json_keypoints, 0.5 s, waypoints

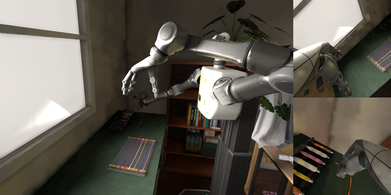R 579 -703 60, 27 -1 -96, -9 -100 -1, 0, tips 18 43 122, 19 58 123, 7 49 68, -11 47 60. L 482 380 548, 0 0 -100, -94 34 0, 104, tips 9 10 133, 25 -112 135, 6 -113 135, -11 -113 131. Base. Camera 451 1007 718, 2 -96 -29, -100 -3 2
{"right": {"points": [546.9, -701.2, 176.1, 579.7, -692.7, 60.6, 577.9, -712.6, 60.3], "thumb": [18.4, 43.1, 122.5], "index": [19.3, 58.0, 123.5], "middle": [7.4, 48.8, 67.7], "ring": [-10.8, 47.0, 59.9]}, "left": {"points": [481.7, 378.9, 668.4, 423.6, 400.5, 548.5, 540.0, 358.5, 548.4], "thumb": [8.8, 10.0, 133.1], "index": [24.9, -112.4, 134.9], "middle": [6.5, -112.6, 135.3], "ring": [-11.3, -113.3, 131.3]}, "base": [0.0, 0.0, 0.000]}

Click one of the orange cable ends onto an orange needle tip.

{"right": {"points": [550.7, -756.8, 136.4, 582.9, -752.5, 20.4, 578.7, -772.7, 20.3], "thumb": [19.4, 53.1, 118.6], "index": [21.1, 49.6, 118.7], "middle": [7.4, 48.8, 68.3], "ring": [-10.8, 47.0, 59.8]}, "left": {"points": [482.5, 378.6, 668.2, 424.2, 400.2, 548.3, 540.6, 358.1, 548.1]}, "base": [0.1, -0.1, 0.000]}
